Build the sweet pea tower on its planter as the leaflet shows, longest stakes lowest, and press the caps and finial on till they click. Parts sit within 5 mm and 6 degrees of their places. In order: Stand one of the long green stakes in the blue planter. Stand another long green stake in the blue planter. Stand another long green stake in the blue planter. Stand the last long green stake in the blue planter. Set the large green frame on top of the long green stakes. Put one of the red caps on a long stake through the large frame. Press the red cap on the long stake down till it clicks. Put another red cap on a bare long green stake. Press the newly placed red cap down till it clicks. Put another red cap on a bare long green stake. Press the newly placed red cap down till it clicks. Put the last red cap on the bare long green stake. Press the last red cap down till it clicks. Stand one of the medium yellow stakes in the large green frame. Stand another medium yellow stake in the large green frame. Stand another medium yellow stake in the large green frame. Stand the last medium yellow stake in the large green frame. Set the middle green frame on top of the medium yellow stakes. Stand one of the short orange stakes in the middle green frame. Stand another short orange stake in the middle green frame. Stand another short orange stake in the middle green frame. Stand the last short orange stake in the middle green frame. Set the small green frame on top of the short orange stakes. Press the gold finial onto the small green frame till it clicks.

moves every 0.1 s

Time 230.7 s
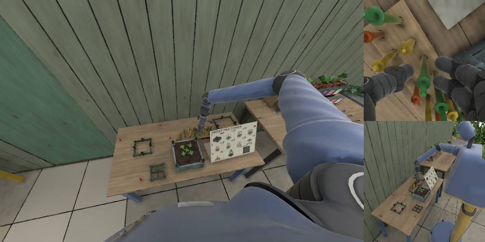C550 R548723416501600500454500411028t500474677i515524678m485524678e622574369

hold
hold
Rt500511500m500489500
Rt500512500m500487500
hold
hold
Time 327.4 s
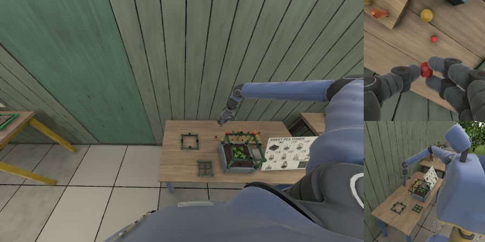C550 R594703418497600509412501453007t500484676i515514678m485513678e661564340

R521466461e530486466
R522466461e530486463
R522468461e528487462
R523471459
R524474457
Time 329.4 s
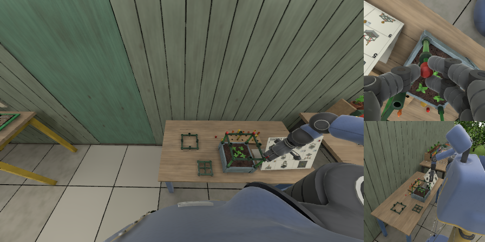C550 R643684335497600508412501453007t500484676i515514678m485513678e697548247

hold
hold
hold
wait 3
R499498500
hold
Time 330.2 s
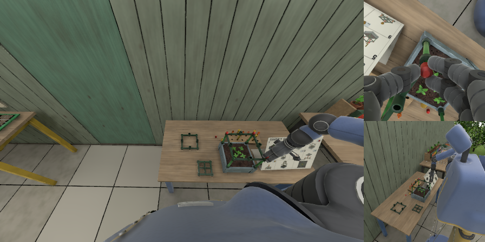C550 R643685334497600508412501453007t500484676i515514678m485513678e697549247

hold
R499499499
hold
R499501499499500500500
R499503500498501501500
R499504500
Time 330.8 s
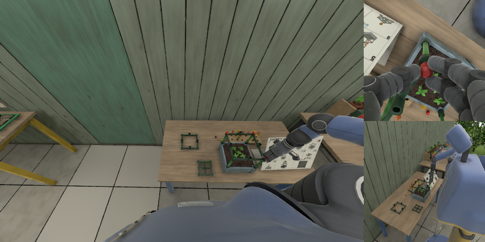C550 R643686335496600506411499454007t500484676i515514678m485513678e697549249

R499504499499500500500
R498504499
R498504499
R499504499
R499503498
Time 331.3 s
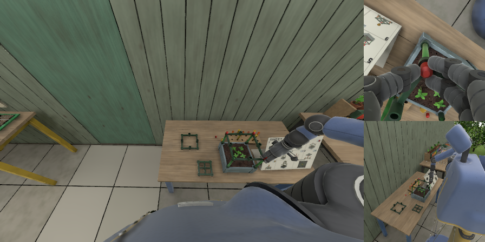C550 R643690334496600505411499454007t500484676i515514678m485513678e697549251

R499501499
hold
R499498499
hold
Rt500505498i500495498m500497499
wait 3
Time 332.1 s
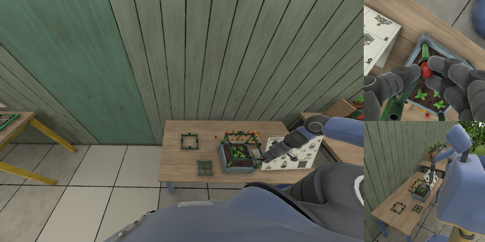C550 R642690334496600505411499454007t500484676i515514678m485513678e697549251

Rt500503499i500497499m500498500
Rt500501500i500499500m500499500
Rt500499500i500501500m500501500
Rt500497500i500503500m500503500
Rt500496500i500504500m500504500
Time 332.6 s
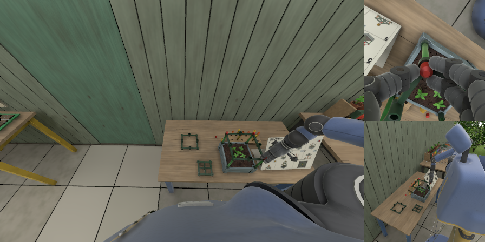C550 R642690334496600505411499454011t500481677i515516678m485515678e697549251

Rt500494500i500507500m500508500
Rt500494500i500507500m500508500
Rt500496500
hold
hold
R499497499
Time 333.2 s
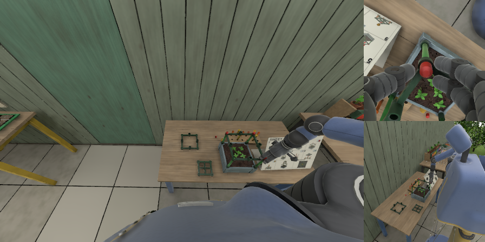C550 R642690334496600505411499454026t500475677i515523678m485523678e697549251

R500492499
R499488498
R497486497
R493488496499500498500
R488494494497500497500
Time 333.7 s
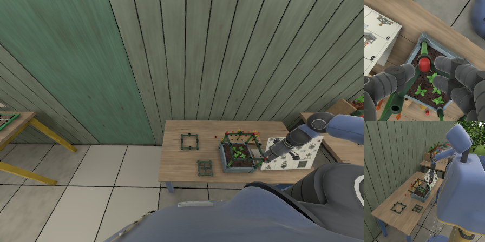C550 R642685334496600505411499454026t500475677i515523678m485523678e697548250

R485498493496500497500
R486499494497500497500
R489500495498500498500
hold
hold
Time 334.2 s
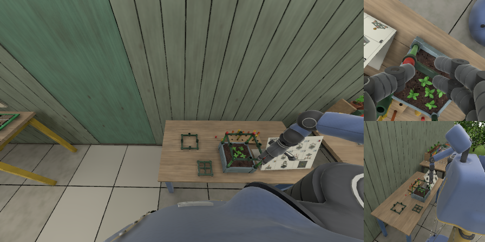C550 R636685331501600500411501454026t500475677i515523678m485523678e697549257

hold
R499498499
R499499499
R498501499
R498503499
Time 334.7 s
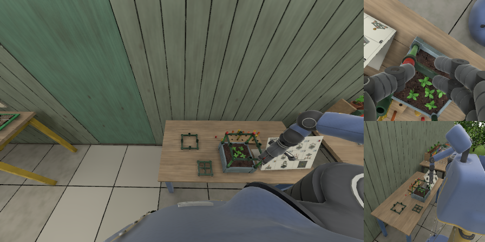C550 R636685331501600500411501454026t500475677i515523678m485523678e696549258

R499504499
R500505499
R500506499t500498501
R499508498t500497502
R499509498t500496503
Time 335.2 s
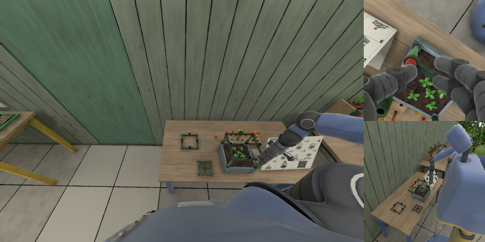C550 R636686332502600501411502454022t500479674i515523678m485523678e697549259

R499510498t500494503
R499499499500500500500t500493504
R499499499499500501500t500492504
hold
R499501498
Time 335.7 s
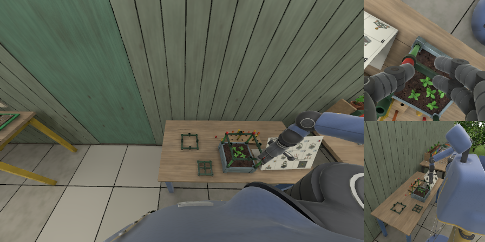C550 R636685331503600501411503454027t500474677i515523678m485523678e696548259

Rt500497501
hold
R499500498499500501500t500497501i500501500m500501500
R499496498
R498491500499500501500
R494487506t500501499
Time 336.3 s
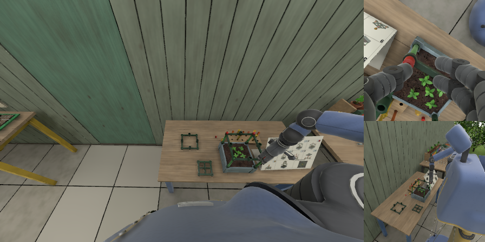C550 R635683332502600500411501454030t500471678i515524678m485524678e696548259

R491488512t500502499
R488495517499500501500t500502499
R487501521
R483505529
R480507534
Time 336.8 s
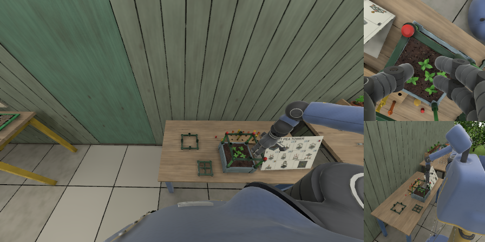C550 R628683345500600499411500454029t500473677i515524678m485524678e695550273

R479507532500500501500
R482505528
R487503519
R492501511
R496499504500500500500
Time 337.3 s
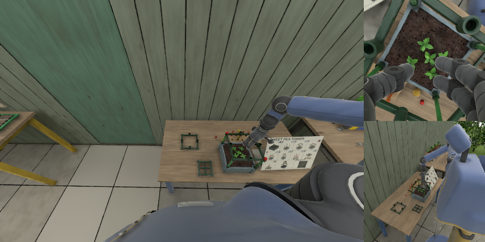C550 R621686356500600498411499454029t500473677i515524678m485524678e691553289

hold
hold
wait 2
R498499499 B500499500
R497499499 B499498499
R496498500 B499498499
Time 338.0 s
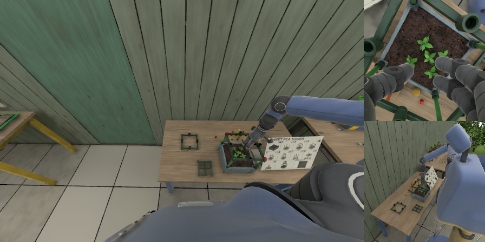C550 R621686356500600498411499454029t500473677i515524678m485524678e691554290

R495498500 B499497499
R493498500500499500500 B498496499
R493499501 B498495499
R492499501 B498494498
R490499501 B498493498
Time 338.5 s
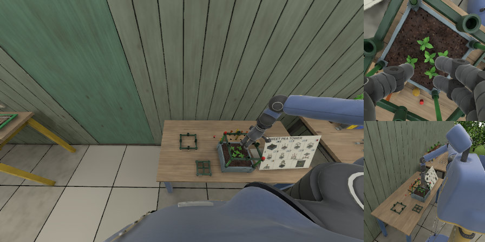C550 R618686357500600498412499453029t500473677i515524678m485524678e690554293

R489498501 B497493498
R489498502 B497493498
R488498502501499500500 B497492498
R486499502 B496490498
R485499502 B496490497
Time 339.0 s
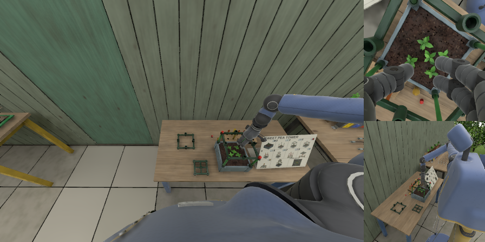C550 R612686359500600499412499452029t500473677i515524678m485524678e688555298

R485499502e494499515 B496490497
R484498503500499500500e493500515 B496489497
R483497504e494500514 B495488497
R483499502e493502514 B495488497
R482498503500499500500 B495487497
